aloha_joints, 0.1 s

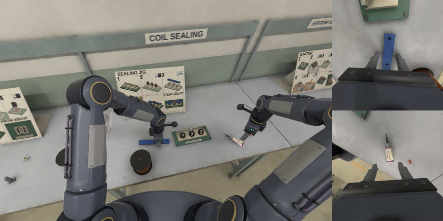R joints 29 29 4 95 -26 50 -62, 443 -414 107, 0 0 -100, 80 -60 0, 60. L joints -13 56 8 99 -42 39 -33, 454 40 16, 0 -1 -100, -100 -6 0, 49. Torso joints 531. Base. Head 0 49. Camera 51 -1 742, 66 0 -75, 0 -100 0
[-0.234, 0.986, 0.132, 1.720, -0.728, 0.688, -0.575, 0.45, 0.499, 0.510, 0.071, 1.659, -0.458, 0.874, -1.083, 0.55, 0.531, 0.000, 0.000, 0.000, 0.000, 0.852]

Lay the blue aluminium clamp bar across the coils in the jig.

[-0.234, 0.988, 0.131, 1.720, -0.728, 0.687, -0.575, 0.47, 0.499, 0.510, 0.071, 1.659, -0.458, 0.875, -1.083, 0.55, 0.531, 0.000, 0.000, 0.000, -0.003, 0.851]
